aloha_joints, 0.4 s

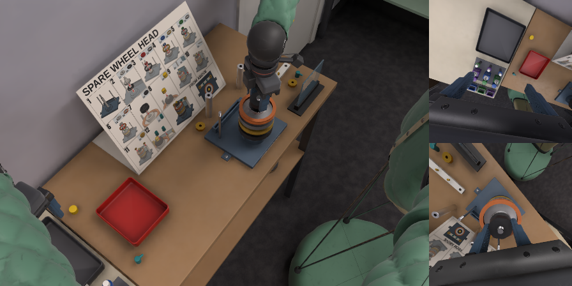R joints 96 30 -105 130 -95 78 -131, 525 7 1042, 0 0 -100, -77 63 0, 43. L joints -30 117 20 101 111 -73 20, 708 594 1185, 0 0 -100, 0 -100 0, 110. Torso joints 776. Camera 298 659 1903, 26 -47 -84, -88 -47 -1
[-0.527, 2.045, 0.345, 1.761, 1.937, -1.277, 0.340, 1.00, 1.667, 0.529, -1.828, 2.263, -1.653, 1.355, -2.294, 0.40, 0.776]

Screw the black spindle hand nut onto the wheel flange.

[-0.528, 2.044, 0.345, 1.761, 1.936, -1.276, 0.340, 1.00, 1.648, 0.532, -1.811, 2.262, -1.660, 1.367, -1.410, 0.30, 0.777]
